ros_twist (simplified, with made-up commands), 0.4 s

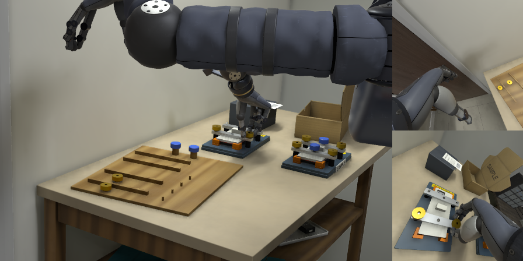R 434 -562 60, 0 0 -100, -43 -90 0, 22, tips 15 28 124, 23 63 125, 5 67 125, -10 43 56, -22 41 51. L 611 -3 357, 0 0 -100, -100 0 0, 96, tips 15 12 123, 21 -106 124, 4 -106 125, -13 -107 122, -28 -104 102. Base. Camera 72 1142 578, 28 -92 -29, -95 -30 6

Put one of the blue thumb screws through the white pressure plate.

right_twist: {linear: {x: 0.000, y: 0.000, z: 0.000}, angular: {x: 0.00, y: 0.00, z: 0.00}}
right_gripper: {position: 0.036}
right_thumb: {thumb_x: 0.004, thumb_y: -0.008, thumb_z: 0.000}
right_index: {index_x: 0.001, index_y: 0.019, index_z: 0.000}
right_middle: {middle_x: 0.003, middle_y: 0.009, middle_z: 0.000}
right_ring: {ring_x: 0.000, ring_y: -0.004, ring_z: 0.017}
right_little: {little_x: -0.001, little_y: -0.003, little_z: 0.012}
left_twist: {linear: {x: 0.000, y: 0.000, z: 0.000}, angular: {x: 0.00, y: 0.00, z: 0.00}}
left_gripper: {position: 0.096}
left_thumb: {thumb_x: 0.000, thumb_y: 0.000, thumb_z: 0.000}
left_index: {index_x: 0.000, index_y: 0.000, index_z: 0.000}
left_middle: {middle_x: 0.000, middle_y: 0.000, middle_z: 0.000}
left_ring: {ring_x: 0.000, ring_y: 0.000, ring_z: 0.000}
left_little: {little_x: 0.000, little_y: 0.000, little_z: 0.000}
cmd_vel: {linear: {x: 0.000, y: 0.000}, angular: {z: 0.000}}
